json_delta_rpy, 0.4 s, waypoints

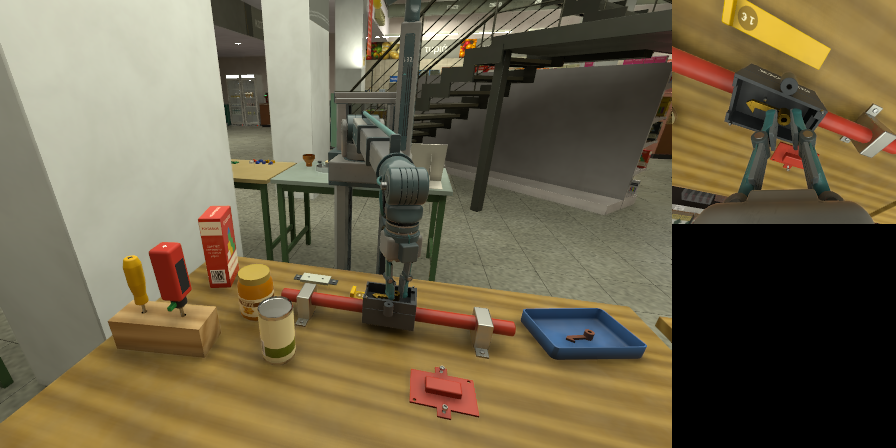R 890 225 95, 0 0 -100, -44 90 0, 16. Base. Camera 1471 239 485, -89 -23 -39, -24 97 0

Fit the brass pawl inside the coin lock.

{"arm": {"position": {"x": 0.0, "y": 0.1, "z": -9.3}, "rotation": {"roll": 0.0, "pitch": 0.1, "yaw": 0.0}, "grip": 0.00}}
